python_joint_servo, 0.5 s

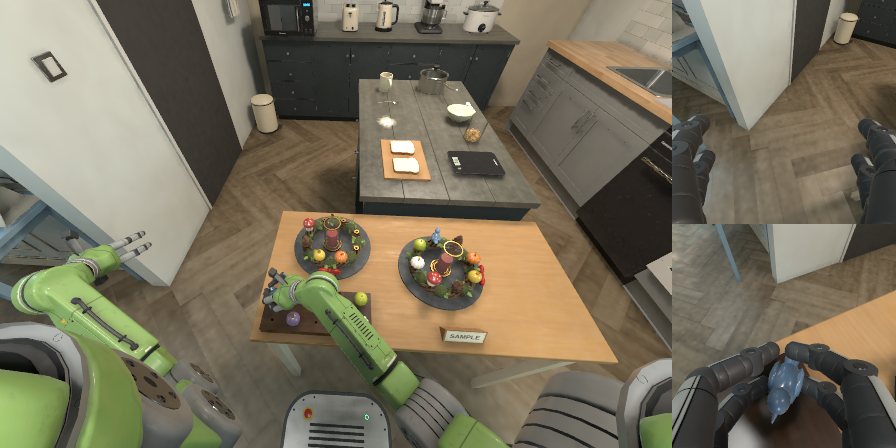R joints -43 -22 53 65 36 -65 80, 419 214 883, 29 64 -71, 91 -42 0, 4, tips 18 -11 144, 18 9 143, -18 20 146, -18 -20 146. L joints 60 -1 30 92 50 -86 88, 454 638 1029, 71 41 -57, 50 -87 0, 126, tips 18 74 147, 18 -74 147, -18 -74 147, -18 74 147. Torso joints 758. Base. Head 3 50. Camera 109 6 1600, 63 3 -77, 5 -100 0
right.servo_j([-0.757, -0.381, 0.929, 1.135, 0.635, -1.128, 1.404])
right.gripper.move(0.004)
right.move_thumb(0.018, -0.011, 0.144)
right.move_index(0.018, 0.009, 0.143)
right.move_middle(-0.018, 0.020, 0.146)
right.move_ring(-0.018, -0.020, 0.146)
left.servo_j([1.047, -0.021, 0.525, 1.614, 0.879, -1.493, 1.535])
left.gripper.move(0.126)
left.move_thumb(0.018, 0.074, 0.147)
left.move_index(0.018, -0.074, 0.147)
left.move_middle(-0.018, -0.074, 0.147)
left.move_ring(-0.018, 0.074, 0.147)
torso.move(0.758)
base.move(0.000, 0.000, 0.000)
head.move(0.050, 0.881)

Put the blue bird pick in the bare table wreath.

right.servo_j([-0.737, -0.367, 0.923, 1.126, 0.694, -1.154, 1.338])
right.gripper.move(0.005)
right.move_thumb(0.018, -0.012, 0.144)
right.move_index(0.018, 0.010, 0.143)
right.move_middle(-0.018, 0.009, 0.142)
right.move_ring(-0.018, -0.008, 0.142)
